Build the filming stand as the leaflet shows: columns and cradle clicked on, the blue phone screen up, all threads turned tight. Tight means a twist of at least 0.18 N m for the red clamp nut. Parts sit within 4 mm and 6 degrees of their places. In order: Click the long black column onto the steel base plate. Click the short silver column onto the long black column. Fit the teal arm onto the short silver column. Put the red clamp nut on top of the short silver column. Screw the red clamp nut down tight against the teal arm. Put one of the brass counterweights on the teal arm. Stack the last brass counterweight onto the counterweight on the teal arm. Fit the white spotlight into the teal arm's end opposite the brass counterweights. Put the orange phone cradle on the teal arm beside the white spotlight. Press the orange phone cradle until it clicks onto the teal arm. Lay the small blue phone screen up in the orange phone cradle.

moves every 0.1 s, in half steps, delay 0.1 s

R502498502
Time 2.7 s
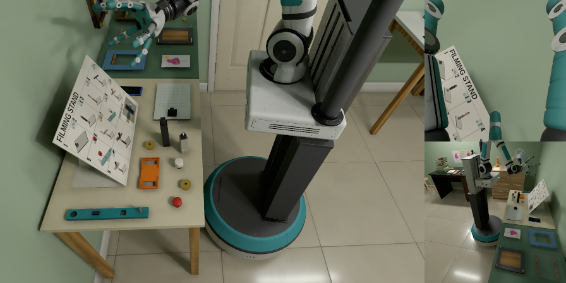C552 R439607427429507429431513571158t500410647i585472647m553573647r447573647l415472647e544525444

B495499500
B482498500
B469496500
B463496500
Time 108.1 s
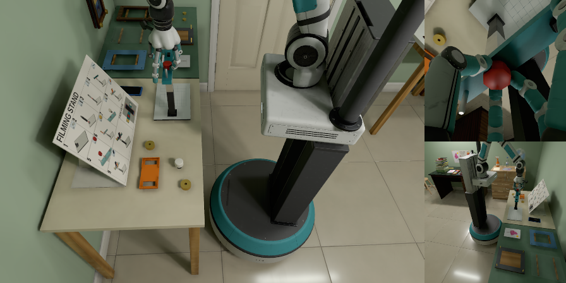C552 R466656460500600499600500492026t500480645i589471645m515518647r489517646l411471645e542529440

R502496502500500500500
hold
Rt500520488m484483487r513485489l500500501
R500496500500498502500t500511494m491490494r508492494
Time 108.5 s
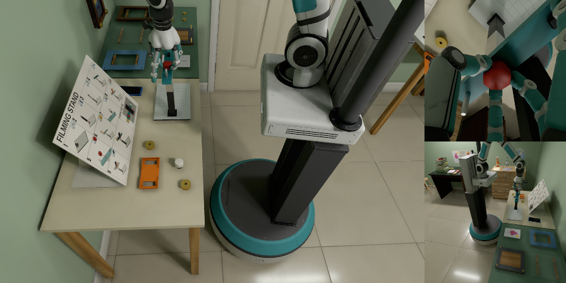C552 R466656460501600500600499491026t500480645i589471645m515518647r489517646l411471645e542530440

R500496500500496502500t500501500m499499500r501499500l501500500
R500494500500492502500t500499500m501500500r500501500l501500500
R500496500500484502500
R502498500500464500500t500499499m500499499r500500499
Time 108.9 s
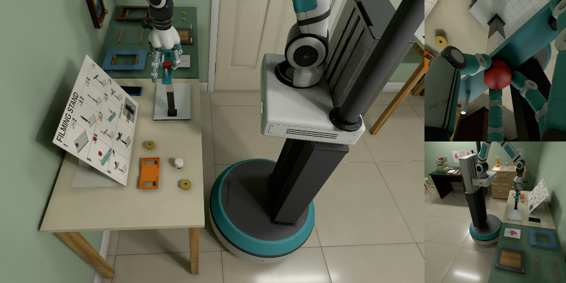C552 R465656460500600500600500498031t500479646i589471645m516520648r487519647l412471645e543529440

R502498500500430500500t500499500m500499499r500500499
R502496502500402500500t500496500i503499499m501501499r498503499l496499498
R504496502500392500500t500497500m501502499
R504496502500392500500m501501499r499503499
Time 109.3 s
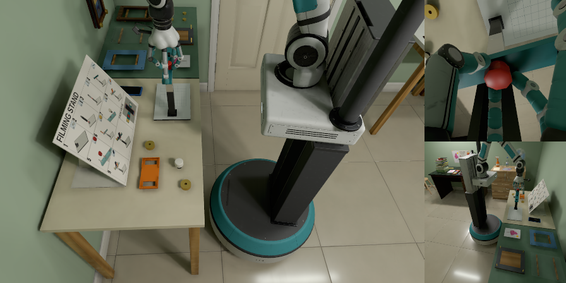C552 R466655460500600500582500557036t500476645i591471644m517522647r485521646l409471644e543529439

R504498502500392500500r500501500
R504498502500392500500
R504498502498392500500i505498497l495498497
R504498502498392500500t500499500i508497495m499500500l492497496
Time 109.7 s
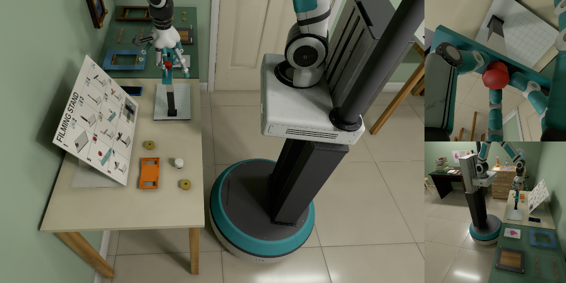C552 R466655460500600500516500599038t500475645i593470643m518522646r485522646l407470643e543529439

R504496502500394500500t500498501i513496492l489496493
R504496502500394500500i512496492r499500500l489496492
R504496502500392500500t500498501i510497492l489497492
R502498504500392500500i508498494l492498494
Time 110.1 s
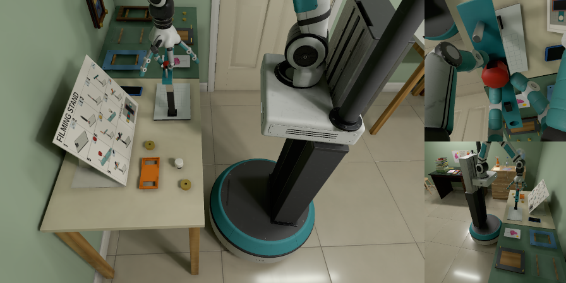C552 R466655461500600500441500581039t500473646i606465634m517522646r484522646l394465634e543529439

R502498504500392500500i506498495l494498496
R502498502500392500500l497499497
R500498502500392500500l498499498
R500498502500392500500i501499498m499500500
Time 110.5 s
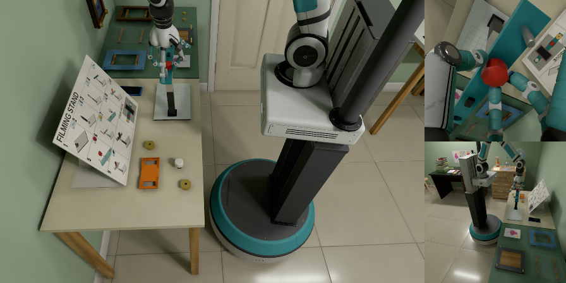C552 R466655461500600500401500514039t500473646i611464631m517522646r484522646l390464632e543529440

R502500502500392500500i502499498l496499496
R502500502500394500500i503499497
R502500500500394500500l497499497
R500500500500392500500i502500498
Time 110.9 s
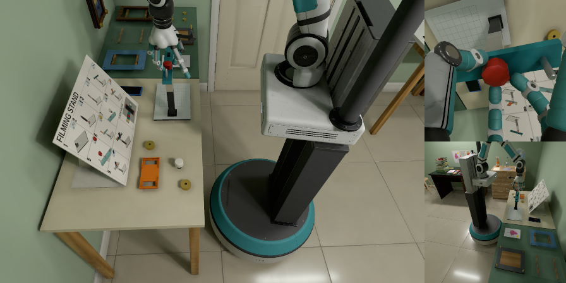C552 R466655461500600500420500440039t500473646i612463630m516522646r484522646l389464631e543529440

R500500500500392500500
R500498500500392500500
R502498500500392500500i503499497
R502500500500392500500
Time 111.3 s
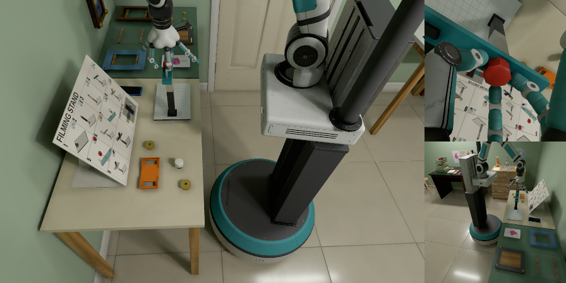C552 R465655461500600500488500401039t500473646i611464631m516522646r484522646l389464631e543529440

R502500500500392500500i503499497
R502500500500392500500i502499498
R504500500500394500500
R504500500500396500500
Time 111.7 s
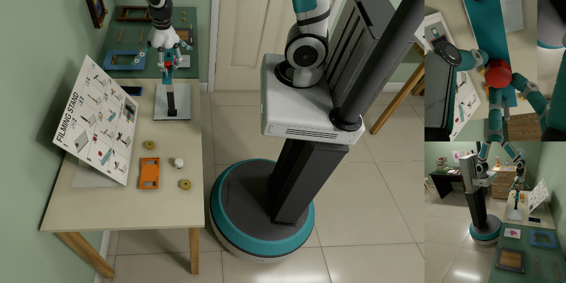C552 R465655461500600500562500422039t500473646i613463629m516523646r483522646l389464631e542529440

R502498500500428500500i500500499
R502498500500470500500r500501501
hold
hold
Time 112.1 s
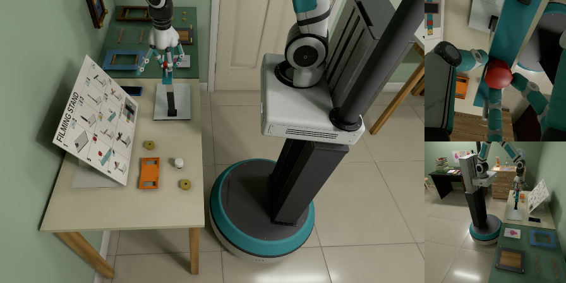C552 R465655461500600501584500446039t500473646i610464632m516522646r483522647l389464631e542529439

R504500502498504502500t500502500i503499497m499498500r502498500l499499498
R504500502498510502500t500504500m498496500r503496500
R502500502500518500500t500504500m498496500r503496500
R502500502500530500500t500504500m497496500r503496500
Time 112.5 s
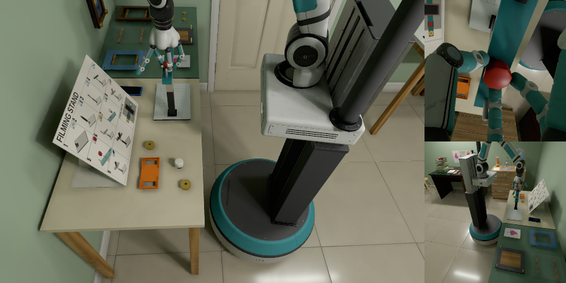C552 R466656461499600500581500442034t500475646i609464633m515520647r485520647l391464632e543529440

R502498502500560500500t500504500m499500500r503496500
R502498502500590500500t500504501r503496500l496499496
R500498502500604500500t500503499m497497498r502497498
R502500502500606500500t500512493i501500499m491488493r506490493l498500498
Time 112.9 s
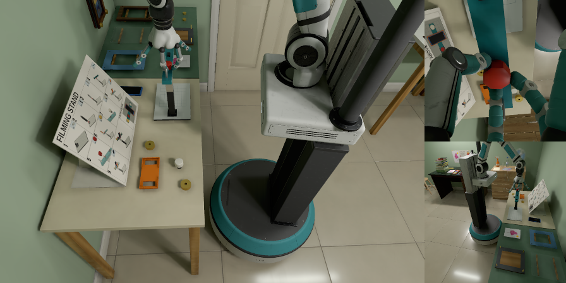C552 R466656461500600500534500406030t500478648i609464632m515520647r488518648l391464633e543529440

R502500502500606500500t500520486i498501502m486482488r510483488l501501501
R502498502500608500500t500523484i495502504m484480486r512481487l504501503
R504498502500608502500t500523485i495502504m485482487l504501503
R504496502500606502500t500522486i495501504r512483488l504501503
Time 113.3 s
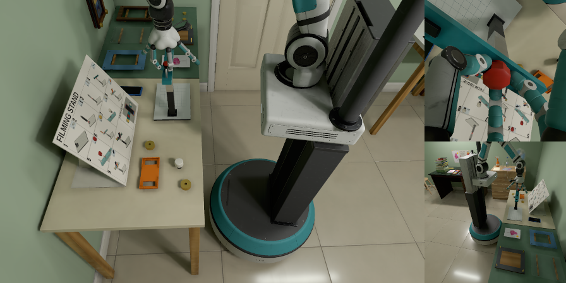C552 R466656461500600500457500410026t500480645i604466637m514518646r488516646l398467638e543529440

R504496502500606500500i494502504
R502498502500608500500
R504496500500608500500
R504496500500608500500i496501502l499500500
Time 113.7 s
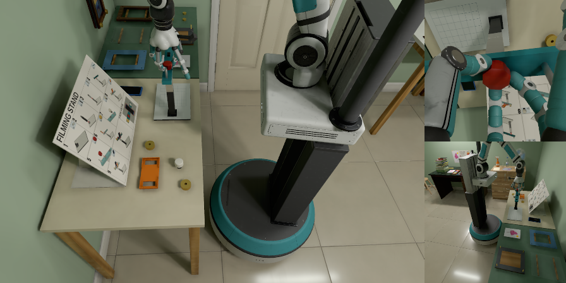C552 R466656461500600500406500467026t500480645i598468641m514518646r488516646l401467640e543529440

R504498500500606500500i495501503
R504496500500606500500
R504496500500608500500i496501502l501501501
R502498498500608500500i498501501r513483488l503501502
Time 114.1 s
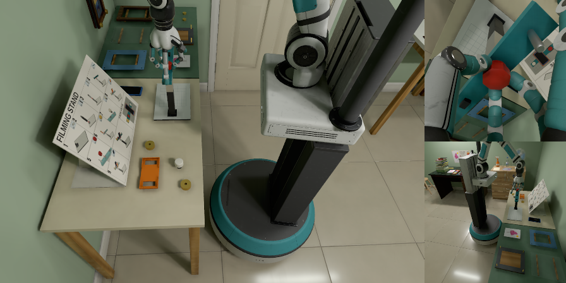C552 R466656461500600501410500544026t500480645i594469643m514518646r488516646l400468640e543529440

R502496498500606500500
R502496498500606500500i498501501l500499500
R502498498500608500500l500500499
R502496498500600500500
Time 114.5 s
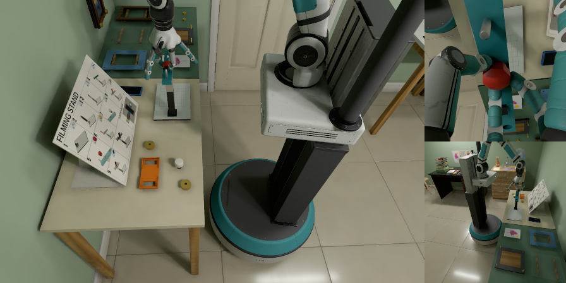C552 R466656461501600500458500591026t500480645i592470644m514518646r488516646l402468641e543529440

R502496498500572500500
R502498500500548502500i499500500l505502502
R502496500498536502500l507502504
R502496498498534500500t500521487i498500500m487482488
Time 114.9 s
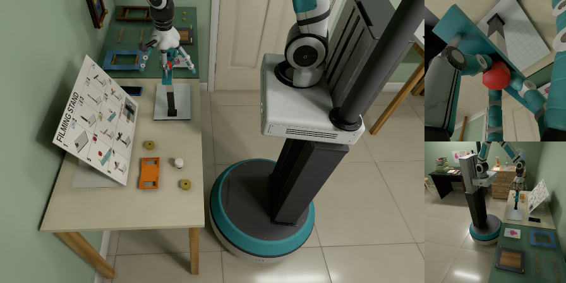C552 R466656461500600500510500600026t500480645i590471645m514518646r488516646l407470643e543529440

R500498500500536500500t500516491i498501501m490486492r510487492l505502502
R500496500500536500500t500518489m488484490r511486490l503501501
R500496498500554500500t500521487m487483488r513484488
R500498498500582500500t500522486i501500500m486481487r513483487l499500500
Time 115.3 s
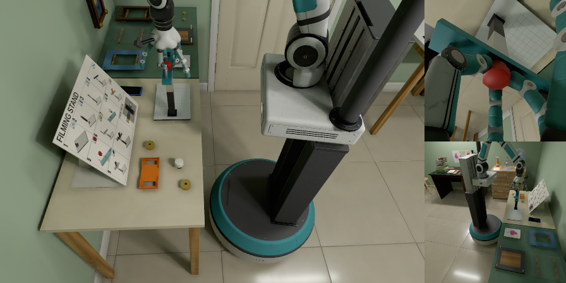C552 R466656461501600500540500592027t500480645i588472646m514518646r488517646l412471645e542529440

R500498498500600502500r513482487
R500496500500606502500
R500496500500608500500
R498498500500608500500
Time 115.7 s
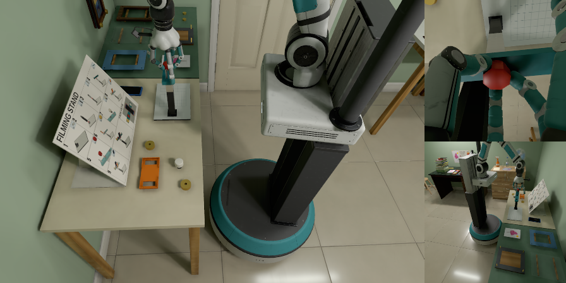C552 R466656460501600500592500538026t500480645i589471645m514518646r489517646l411471645e542530440

R500496500500600502500
R500496500500562502500
hold
R500496500500504500500
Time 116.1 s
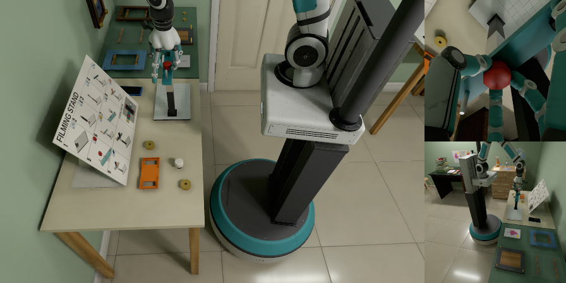C552 R466656460500600500600500492026t500480645i589471645m515518646r489517646l411471645e542530440

Rm484482487
hold
Rt500517490m488486491r510486491
R500496500500496502500t500506497m496495497r504495497
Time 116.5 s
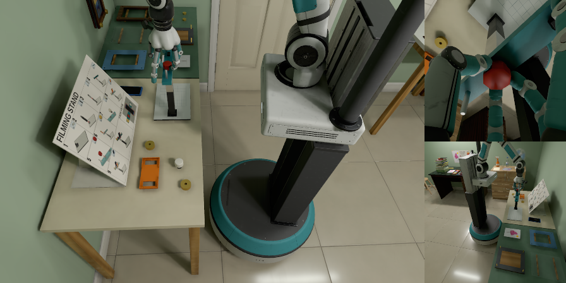C552 R466656460501600500600499491026t500480645i589471645m514518646r489517646l411471645e542530440

R500494500500492502500t500499500m501500500r500501500
R500494500500486502500
R500496502500474502500t500499500m500500499
R502498502500442500500m500499499r500500499
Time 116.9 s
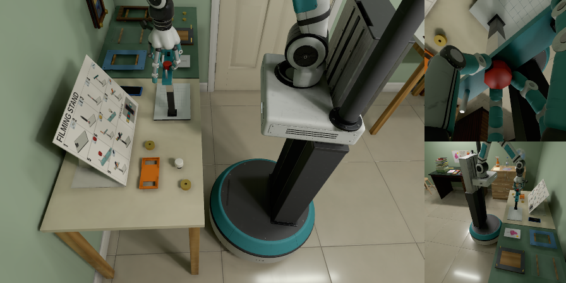C552 R465656460499600500600501502031t500479646i589471645m516521647r487519647l411471645e543529439

R504498502498410500500t500497500m501501499r499501499
R504496502498396500500m502501500r499502499
R504496502500394500500
R504498502500392500500
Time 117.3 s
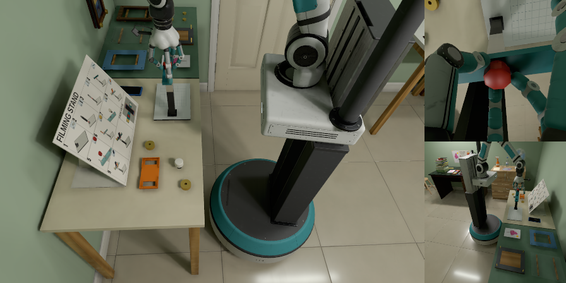C552 R466655460500600499575500566036t500476646i589471645m517521647r485521646l411471645e543529440

R504498502500392500500r501500500
R504498502500392500500m499500500
R504496502500392500500
R504496502500392500500
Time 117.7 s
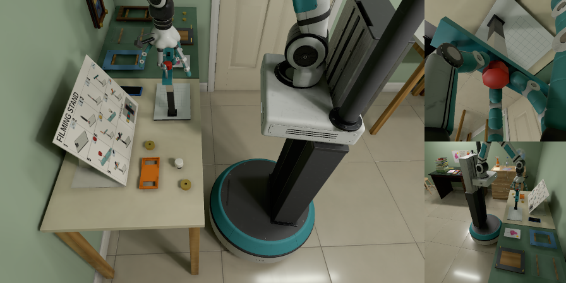C552 R466655461500600500504500600036t500476646i589471645m517521647r486521646l411471645e543529440

R502496502500392500500
R502498502498392500500
R502498502498392500500
R502498504500392500500
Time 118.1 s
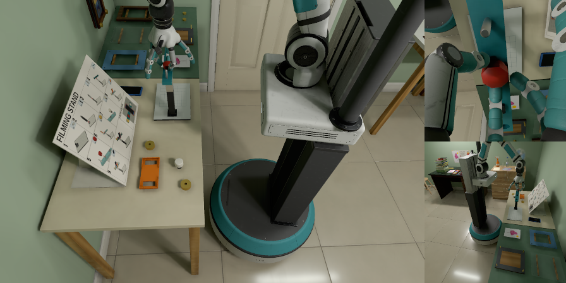C552 R466655461501600499432501573036t500476646i589471645m517521647r486521646l411471645e543529440

R502498504500392500500t500499500i505498497r499501500l494498497
R502498502500392500500
R502498502500394500500
R502498502500394500500
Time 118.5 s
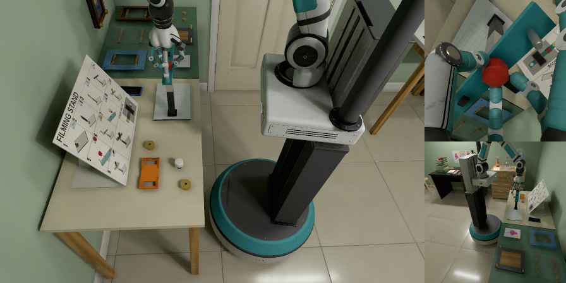C552 R466655461501600500400501502037t500475646i594470643m517521647r485522646l405470643e543529440

R500500502500392500500i503499498l497499498
R500500500500392500500t500499500i510497494r499500500l490497494
R500500500500392500500t500499501i511497493l488496492
R502498500500392500500i510497493l491497493
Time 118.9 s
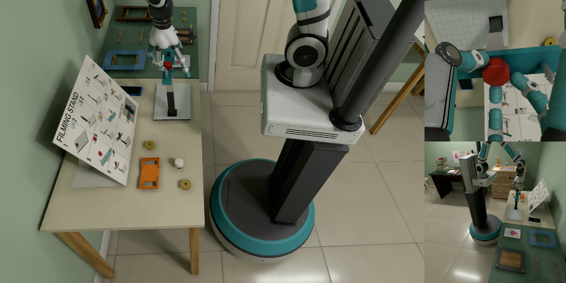C552 R465655461501600501428501430038t500474646i602467638m517521647r484522646l396467637e543529440

R502500500500392500500t500499501i508497494m500501500l495498496
R502500500500392500500t500499500i507498495l493497494
R502500500500392500500i504498496m500501500
R502500500500392500500i502499498l496499496
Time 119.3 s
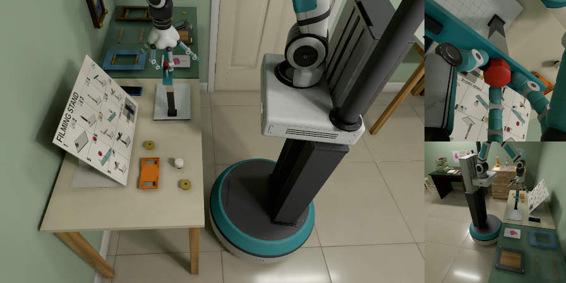C552 R465655461500600501500501400039t500473646i610464632m517522647r484522646l390464631e542529440

R502500500500394500500i503499497l498500498
R502498500500394500500l499500499
R502498500498392500500
R502500500498412500500i503499497
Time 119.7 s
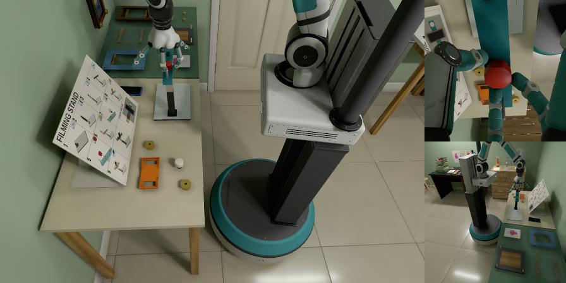C552 R465655461500600500571500430039t500473646i611464631m517522647r484521646l388464630e543529440

R502500500500454502500
hold
hold
hold
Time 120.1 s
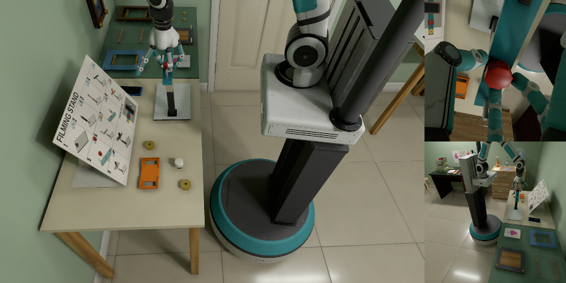C552 R465656461499600500584501446039t500473646i611464631m517522647r484522646l388464630e543529439

R504500502500504498500t500503500i502499498m498498500r501498500l499500499
R504500502498508498500t500505500m497496500r502497500
R502498502498518498500m497496500
R502498502500530500500t500505500i501500499m497496500r503497500
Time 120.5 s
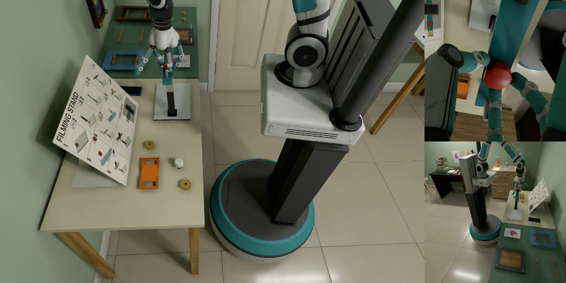C552 R465656461500600499580499440033t500477646i612463630m515520647r486519646l387464629e542530440

R504498502500560500500t500505500m500500499r503497500
R502498502500588500500r503497500
R502500502500602500500t500509495i499500500m492491495r504493496l502500502
R504500502500606500500t500520487i498501502m485482489r509485490l505501504
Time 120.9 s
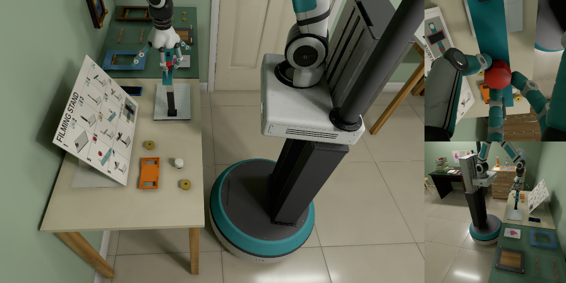C552 R465656461500600500535500406029t500480647i611464631m516520647r488518647l387464629e542530440

R504498502500606500500t500528479i495501504m480475482r514478483l506502505
R502498502500606500500i495502504r515480484l506502505
R502498502500606500500i494502505m482477483l506502505
R502496502500606500500t500527481i494502505l506502505
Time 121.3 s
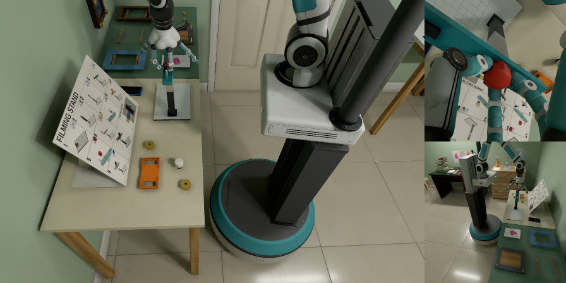C552 R466656461500600499459500409026t500481645i604466637m514518646r488516645l394466635e542530440

R504496500500606500500i494502504l506502504
R504496500500606500500i497501502l506502504
R502496500500606500500i498501501l507502504
R502496500502606500500i497501502l507502504
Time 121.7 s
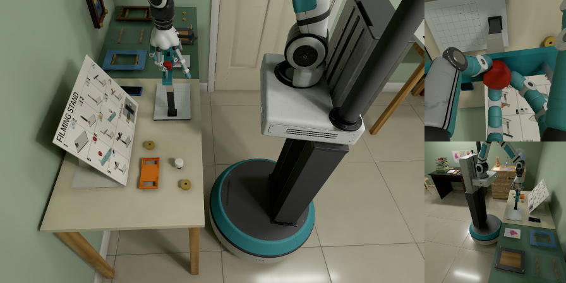C552 R466656461500600499407500464026t500481645i599468640m514518646r488516645l402468640e543529440

R502496500502606500500i496501502r516481485l507502504
R502496498500606500500l506502503
R502496500500596502500
R502496500500570502500i497501502l503501502
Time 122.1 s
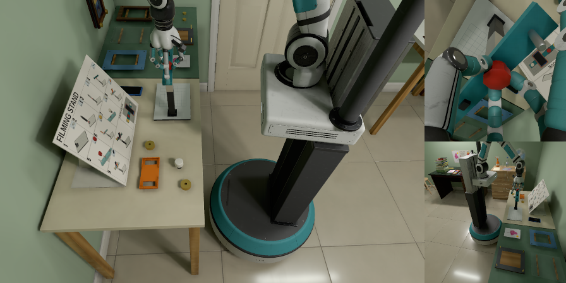C552 R466656461500600500408500538026t500481645i595469642m514518646r488516645l409470644e543529440

R502496500500546500500
R500496500500536500500
R500496500500534500500t500526482m483478484r516482485
R502496500500534500500
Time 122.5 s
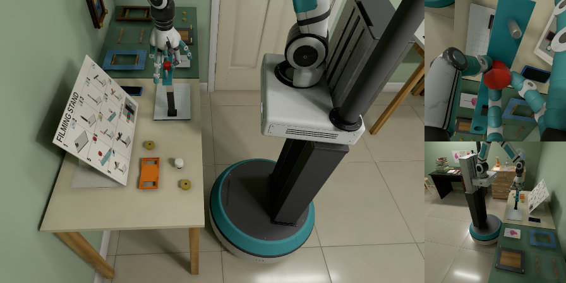C552 R466656461500600500424500565026t500481645i593470644m514518646r488516645l411471645e543529440

R502496500500540500500t500527481i501500499r516481485
R500496500500564500500m482478483
R500498498500590500500i500500499r516481484
R500498498500604500500i498501501
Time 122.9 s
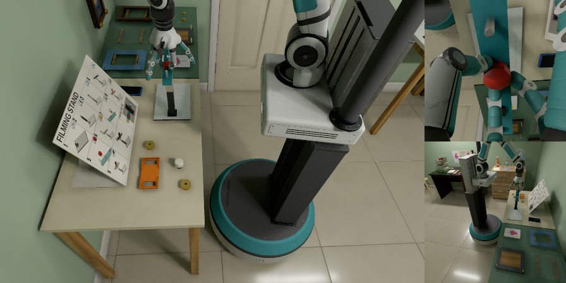C552 R466656461500600501461500592026t500481645i593470644m514518646r488516645l411471645e543529440

R500496500500606502500i497501501r517481484
R500496500500606502500
R500496500500606500500
R500496500500606500500
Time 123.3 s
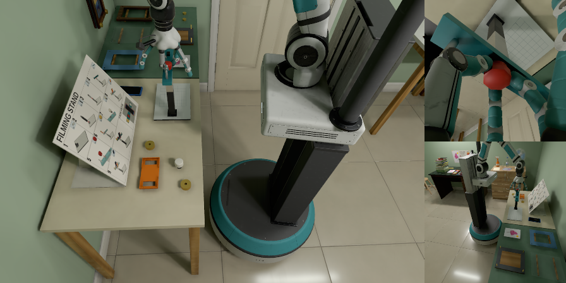C552 R466656460500600501537499593026t500481645i590471645m515518646r488517645l411471645e543529439

R500496500500606500500
R500496500500598502500
R500496502500586502500
R500496502500570500500i499500500m478480483r513479485
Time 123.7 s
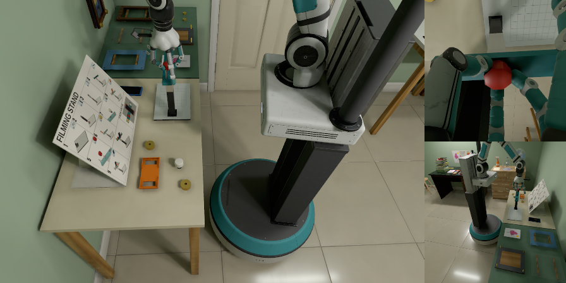C552 R466656460500600501589499547027t500481645i590471645m518516646r492519645l411471645e542529439

R500496504498554500500m475481483r511478485
R500496504500532500500
R500496504500514502500
Rt501526482m473482482r509477485
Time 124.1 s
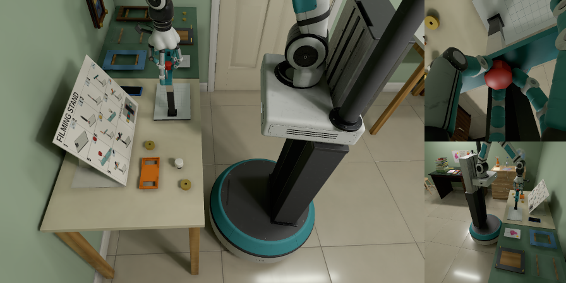C552 R466656460501600500597499523027t500482645i589471645m519516647r492519645l411471645e542530439

R502498502500500500500
hold
Rt501526482m472482482r508476485
Rt502526482m471483482
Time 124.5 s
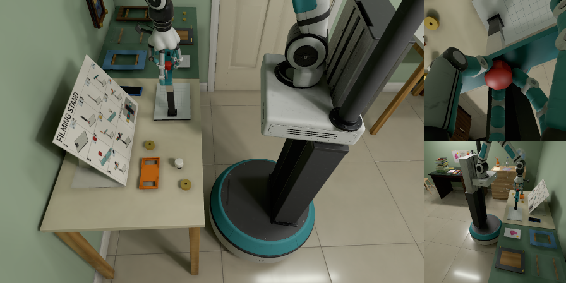C552 R466656460501600501597499523027t500482645i589471645m519516647r492519645l411471645e542530439

Rt502526482
Rt501520487m479483486r508483489
Rt500507496m492495497r503493497
R502496502t500499500m501500500r501500500
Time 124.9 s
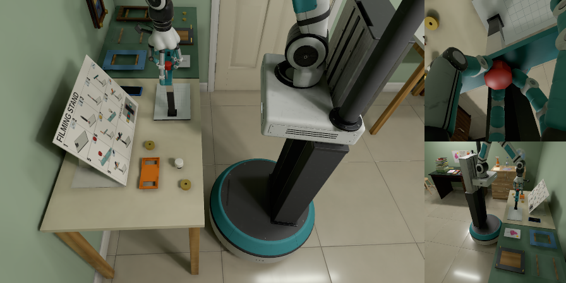C552 R466656460501600501597499523028t500481645i589471645m519517647r491519645l411471645e542530439

Rr500501500
Rm500501500
Rt500500499r499500499
Rt500497499i503499499m500502499r498501499l497499499
Rt500495500m501503499r497501499
